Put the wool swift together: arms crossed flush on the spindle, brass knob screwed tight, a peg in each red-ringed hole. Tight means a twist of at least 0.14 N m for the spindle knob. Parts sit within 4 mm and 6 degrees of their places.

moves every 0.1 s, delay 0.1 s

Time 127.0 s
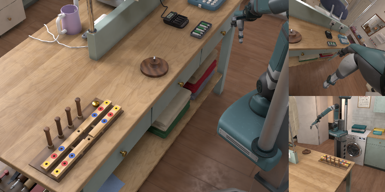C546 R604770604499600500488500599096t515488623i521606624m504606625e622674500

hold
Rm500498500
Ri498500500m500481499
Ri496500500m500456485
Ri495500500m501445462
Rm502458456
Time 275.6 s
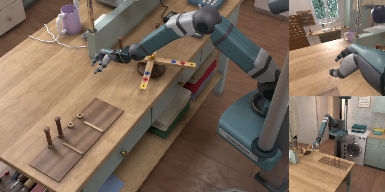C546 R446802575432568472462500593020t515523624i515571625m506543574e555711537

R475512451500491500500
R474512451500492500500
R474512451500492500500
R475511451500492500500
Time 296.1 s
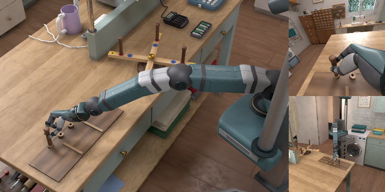C546 R407823504447567448430500571004t515533624i516559625m507544565e536750511

R509476508500501501500
R519477517500502500500
R531481527500504500500
R539487534500505500500
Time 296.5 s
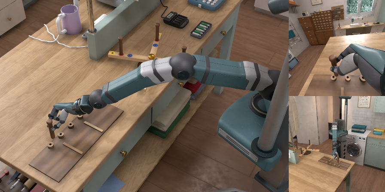C546 R414814511445567450432500574004t515533624i516559625m507544563e539735514

R543491537500506500500
R544492538500506499500
R544493538500506499500
R544493538500507499500
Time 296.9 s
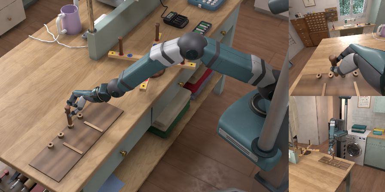C546 R431810526441567455439500579004t515533624i516559625m507544563e546718520

R544493538500507500500
R543493538500507500500
R544494539500508499500
R544494539500508499500
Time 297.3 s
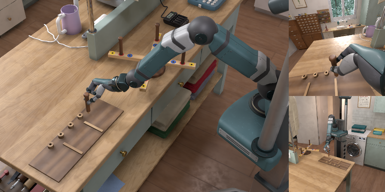C546 R449807542437567461447500585004t515533624i516559625m507544563e554707526

R544494538500508500500
R543494538500508500500
R544495539500509499500
R544496540500509499500
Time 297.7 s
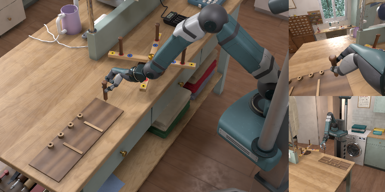C546 R467805557433567469458500591004t515533624i516559625m507544563e563700531

R544498540500510500500
R544499539500510500500
R544500539500510500500
R544501539500511500500
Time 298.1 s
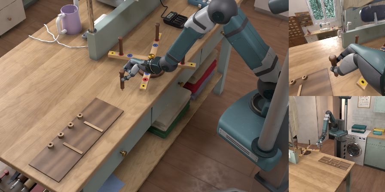C546 R484804573429567479471500596004t515533624i516559625m507544563e571695537

R543502538500511500500
R541503536500510499500
R535503531500509499500
R527503524500507500500
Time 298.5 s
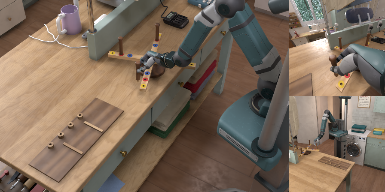C546 R500805587427567489485500599004t515533624i516559625m507544563e577693542

R518503516500505500500
R511502510
R505501505
hold
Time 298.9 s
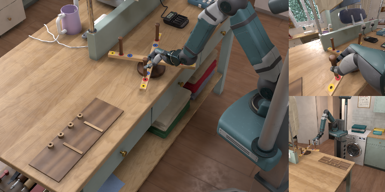C546 R506806592426567492489500599004t515533624i516559625m507544563e578693544

R501500501500500500500
hold
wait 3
R500503500
R500506500501500500500
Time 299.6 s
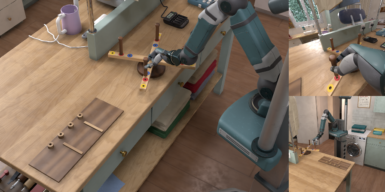C546 R506807592426567492490500599004t515533624i516559625m507544563e578694545

R500506500
R500505500
R500505500
R500506500
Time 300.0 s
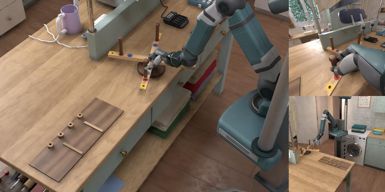C546 R506809592426567492489499599004t515533624i516559626m507544563e577695546

R500506500
R500506500
hold
R500502500500500500500
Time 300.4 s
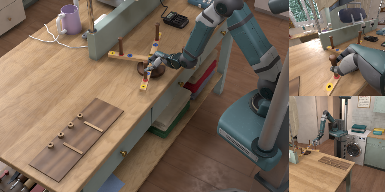C546 R506811592426567493489499599004t516533624i516559625m507544563e575697547

hold
hold
R501504500501500500500
R501506499502499500500
R500507499
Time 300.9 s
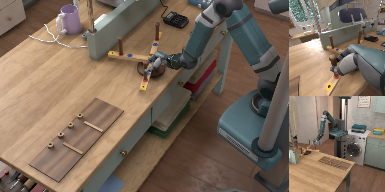C546 R506812592426567493489498599004t516533624i516559625m507544563e575698547

R499507500
R500507500
R500506500
R500504500
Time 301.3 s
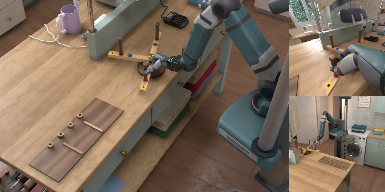C546 R506814592426567493488497599004t516533624i516559625m507544563e573699548

hold
R500500500
R500498500
R500496500
R500495500
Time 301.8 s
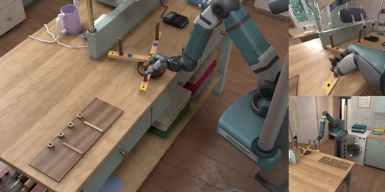C546 R506814592426567493488498599004t516533624i516559626m507544563e574699548

R500496500
hold
hold
hold
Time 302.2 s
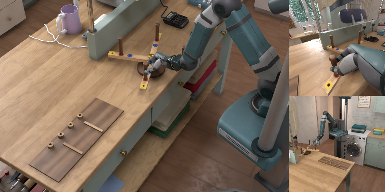C546 R506813592426567493488498599006t515531624i516560626m507544563e574698548

Rt501510497i502490497
Rt500499500i500499500
Rt500498500i500502500
Rt500496500i499504500
Rt500497500i499504500
hold
Ri500502500m500500503
Rm500499504
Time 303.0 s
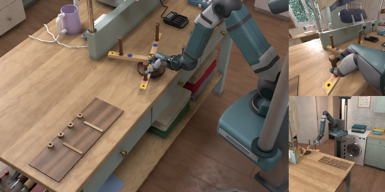C546 R506813592426567493488498599012t515528624i515565626m507544564e574698548

Rm500498505
Rm499500507
hold
Rm500501504
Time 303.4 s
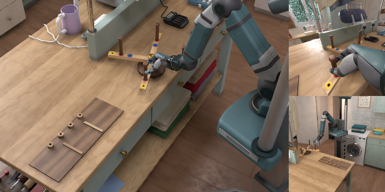C546 R506813592426567493488498599012t515528624i515566626m506543571e574698548

Rm500500502
Rm500500502
hold
R502496500t500498500i500502500
R505490501500501500500
R507484501t500496500i500505500
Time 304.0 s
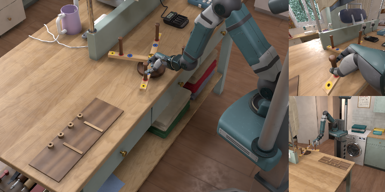C546 R506812592426567493489498599013t515527624i515567626m506543574e576697547

R509482501500501500500
R510482501500502500500t500496500i500505500
R511484502t500497500
R514485503500502500500t500496500i500504500
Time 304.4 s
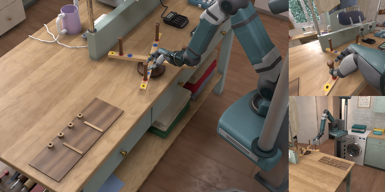C546 R510805593426567495491498600020t515523624i515572626m506543574e581691544

R517484504500503500500
R521482505500504500500t500495500i500504499
R524479506500505500500
R525479506500505500500t500495500i500504500
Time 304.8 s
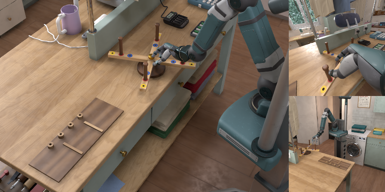C546 R517798594426567498495498600026t515518624i515576625m506543574e589686540

R522481506500505500500
R517485505500504500500i500503500
R512490504i500501500
R507494502
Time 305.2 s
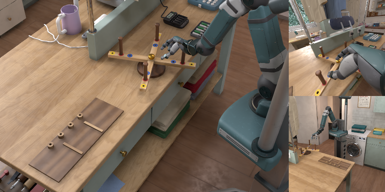C546 R526791597426567502501498600032t515515624i515579625m506543574e596681535

hold
R501500501500500500500
hold
R500500500
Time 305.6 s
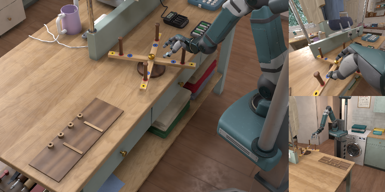C546 R527790597426567503502497600032t515515624i515579626m506543574e597681535

hold
hold
hold
hold
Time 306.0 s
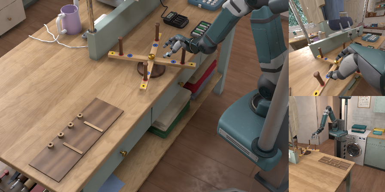C546 R527790597426567503502497600032t515515624i515579626m506543574e597681535

hold
hold
hold
hold
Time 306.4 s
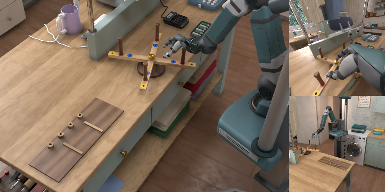C546 R527790597426567503502497600032t515515624i515579626m506543574e597681535

done
